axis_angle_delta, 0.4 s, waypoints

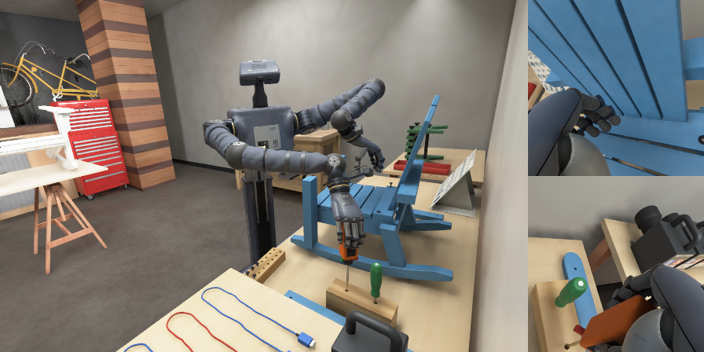R 691 35 249, 0 0 -100, 97 -22 0, 37, tips 15 19 124, 21 71 125, 4 71 126, -12 71 122, -28 67 109. L 472 272 363, 0 0 -100, -21 -98 0, 63, tips 15 -8 124, 21 -86 125, 4 -86 126, -12 -87 121, -28 -88 109. Base. Camera 1236 -391 664, -91 29 -30, 33 94 -7

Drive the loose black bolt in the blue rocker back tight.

right position: 0.0 0.0 1.2; rotation: -0.54 0.03 0.84 0.1; gripper: 2.2; thumb: 0.0 2.9 -0.8; index: -0.1 -1.4 -0.3; middle: 0.0 -0.8 -0.3; ring: 0.0 -0.4 -0.1; little: 0.0 0.0 0.0
left position: 0.0 0.0 0.0; gripper: 6.3; thumb: 0.0 0.0 0.0; middle: 0.0 0.0 0.0; ring: 0.0 0.0 0.0; little: 0.0 0.1 0.0
base: 0.0 0.0 0.0
